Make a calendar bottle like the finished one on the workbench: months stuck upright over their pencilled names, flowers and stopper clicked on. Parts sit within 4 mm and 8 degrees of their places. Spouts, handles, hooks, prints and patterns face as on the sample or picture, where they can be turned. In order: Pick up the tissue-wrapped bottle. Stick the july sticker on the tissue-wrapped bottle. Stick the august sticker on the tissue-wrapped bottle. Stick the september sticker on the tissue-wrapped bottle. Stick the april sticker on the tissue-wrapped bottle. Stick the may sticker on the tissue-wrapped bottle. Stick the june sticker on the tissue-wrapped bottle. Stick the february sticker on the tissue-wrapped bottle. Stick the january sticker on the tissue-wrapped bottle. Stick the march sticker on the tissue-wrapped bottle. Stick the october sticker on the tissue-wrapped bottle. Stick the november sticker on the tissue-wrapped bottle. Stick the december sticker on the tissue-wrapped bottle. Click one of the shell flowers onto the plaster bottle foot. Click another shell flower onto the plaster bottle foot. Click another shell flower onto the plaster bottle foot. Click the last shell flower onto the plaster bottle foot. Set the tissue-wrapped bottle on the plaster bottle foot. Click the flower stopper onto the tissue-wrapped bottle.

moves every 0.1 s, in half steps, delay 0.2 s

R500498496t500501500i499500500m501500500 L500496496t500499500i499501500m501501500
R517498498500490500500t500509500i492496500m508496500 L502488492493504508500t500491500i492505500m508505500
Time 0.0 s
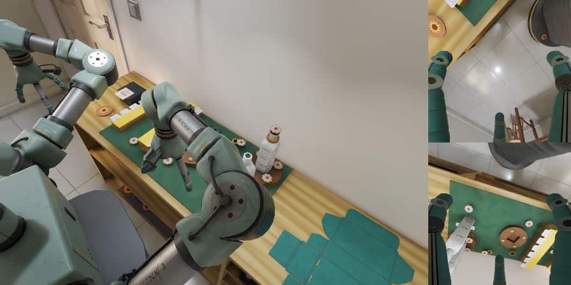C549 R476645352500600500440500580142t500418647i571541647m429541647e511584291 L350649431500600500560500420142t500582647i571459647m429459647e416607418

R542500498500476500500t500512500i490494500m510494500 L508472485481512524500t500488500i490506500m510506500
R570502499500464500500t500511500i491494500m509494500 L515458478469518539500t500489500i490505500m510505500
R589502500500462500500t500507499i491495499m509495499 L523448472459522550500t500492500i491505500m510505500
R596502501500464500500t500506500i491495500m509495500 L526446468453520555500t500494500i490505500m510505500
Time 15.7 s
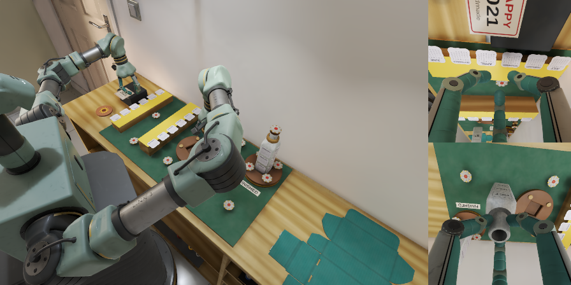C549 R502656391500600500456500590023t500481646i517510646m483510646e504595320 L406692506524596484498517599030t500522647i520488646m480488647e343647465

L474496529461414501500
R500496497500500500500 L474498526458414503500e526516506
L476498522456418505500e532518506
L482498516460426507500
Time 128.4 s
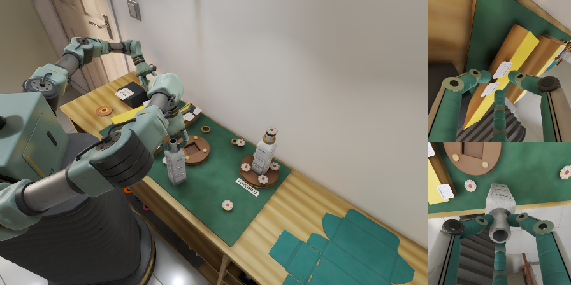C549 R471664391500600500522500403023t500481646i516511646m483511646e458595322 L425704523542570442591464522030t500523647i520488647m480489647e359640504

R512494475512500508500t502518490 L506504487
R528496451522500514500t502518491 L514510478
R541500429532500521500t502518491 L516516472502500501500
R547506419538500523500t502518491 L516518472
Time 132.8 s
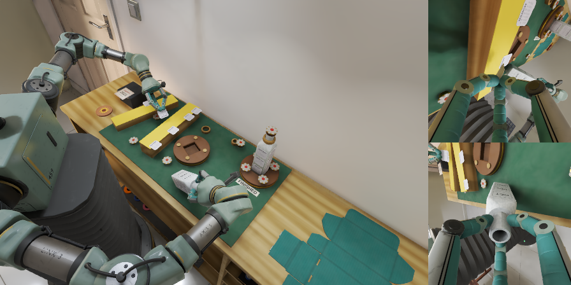C549 R494677355461571559507566426023t500481646i517511646m484512646e462632275 L448690464545560434588459523001t500508646i508495646m493496646e354636504

Rt502513494 L537484376494502494500e562522501
Rt502513494 L539484377493502493500
Rt502513494 L539484377493502493500i497503498m504501499
Rt502513494 L539486377493502496500
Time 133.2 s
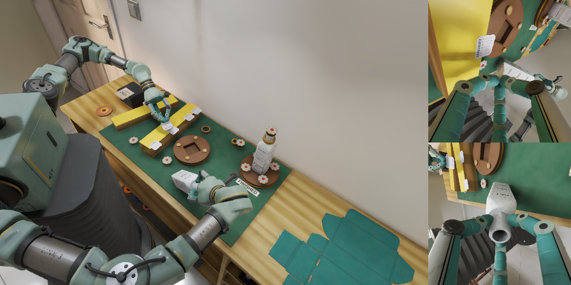C549 R494677355461571559507566426023t500481646i517511646m484512646e462632275 L455688442547556432587458524001t500508646i508495646m493496646e363639504

Rt502513494 L539486377493500496500
Rt502513494 L539486377493500496500
Rt502513494 L537486376492500494500
Rt502513494 L537488376492502494500e612520462
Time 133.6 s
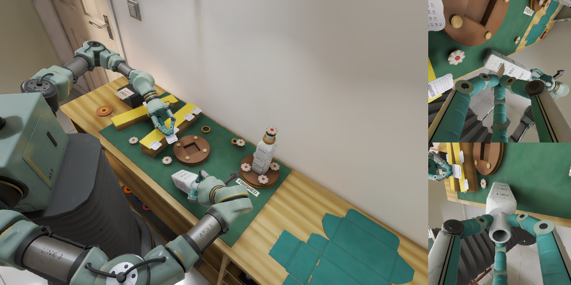C549 R494677355461571559507566426023t500481646i517511646m484512646e462632275 L462686421548552429586456525001t500508646i508496646m493496646e379644502

Rt502513494m519489489 L539490377493502493500e609530455
Rt502513494 L539492381493500493500e606540446
Rt502513494 L535496398493500493500e586550447
Rt502513494 L530502419493500496500
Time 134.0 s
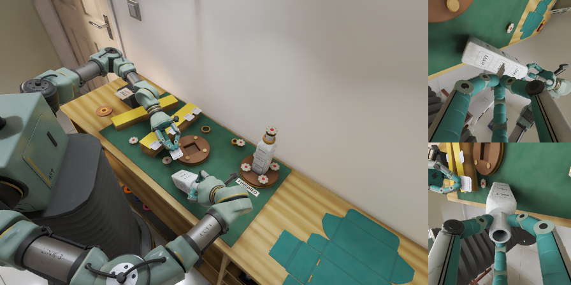C549 R494677355461571559507566426023t500481646i517511646m483511646e462632275 L470684399548547426585454526001t500508646i508496646m493496646e398649494

Rt502514493i481490490m521489488 L520502453495500497500
Rt502513494i482490491m520490489 L507500478
Rt502513494
Rt502513494
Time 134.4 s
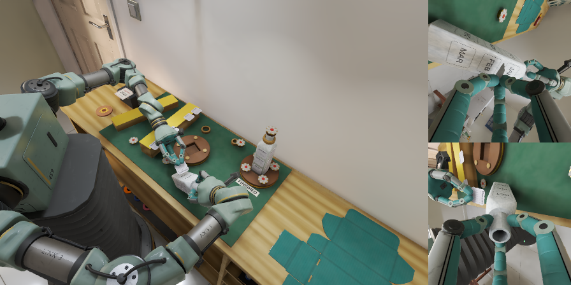C549 R494677355461571559507567426023t500481646i517511646m483511646e462632275 L475685386549543424584452527001t500508646i508496646m493496646e406655488

Rt502513494
Rt502513494
Rt502513494
Rt502513494
Rt502513494 L496498499
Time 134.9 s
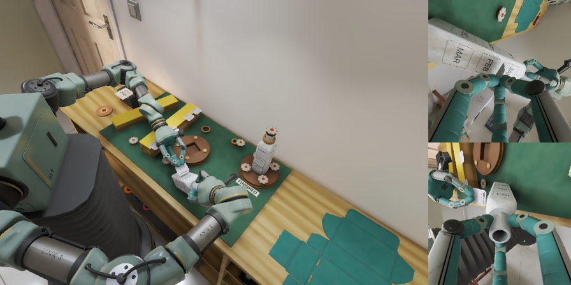C549 R494677355461571559507566426023t500481646i517511646m483511646e462632275 L475685386550543424583452528001t500508646i508496646m493496646e406655488

Rt502513494
Rt502513494
Rt502513494
Rt502513494 L498498499
Rt502513494
Rt502513494 L501502496503500499500
Rt502513494 L503508488505502496500
R496498499t502513494 L504516486510502499500
Rt502513494 L504522491516502506500
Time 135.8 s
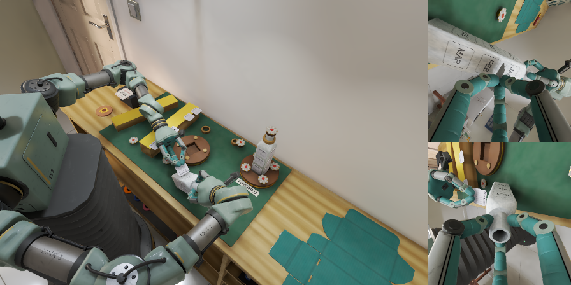C549 R494677355461571559507566426023t500481646i517511646m483511646e462632275 L475685385550543425583452527001t500508646i508496646m493496646e407656488

Rt502513494 L501522496523500513500
Rt502513494 L501522496528500516500
Rt502513494 L500518493531498518500
Rt502513494 L502514489529498517500
